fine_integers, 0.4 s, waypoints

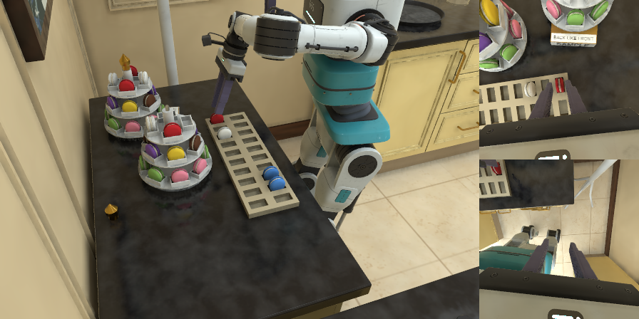R 240 -179 249, 0 0 -100, 0 -100 0, 50. L 440 99 69, 30 7 -95, 21 -98 -1, 31. Base. Camera 472 1120 707, -7 -76 -64, -99 10 -1
24003,-17949,24884,-31386,2,-17,4999,44009,9928,6942,-30473,-3153,-4869,3110,0,0,0

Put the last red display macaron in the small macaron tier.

24015,-17922,24872,-31386,3,-13,4999,44045,9948,3572,-30565,-3192,-4855,3110,3,-1,0
